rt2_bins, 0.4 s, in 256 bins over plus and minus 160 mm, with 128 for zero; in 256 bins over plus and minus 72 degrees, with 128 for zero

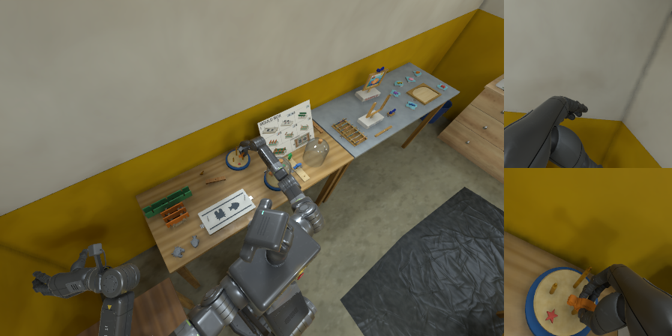R 630 -419 888, 4 15 -99, 97 -25 0, 10, tips 14 34 124, 23 58 126, 6 60 125, -10 43 56, -22 42 51. L 387 492 1386, 86 11 -50, -3 -97 -25, 96, tips 15 12 123, 21 -106 124, 4 -106 125, -13 -107 122, -28 -104 102. Base. Camera -91 214 2139, 40 -40 -83, -68 -74 3

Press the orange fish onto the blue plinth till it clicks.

0 128 128 123 128 128 128 255 129 135 125 128 125 127 128 125 127 128 128 128 128 128 128 128 128 128 128 128 128 0 128 128 128 128 128 128 128 128 128 128 128 128 128 128 128 128 128 128
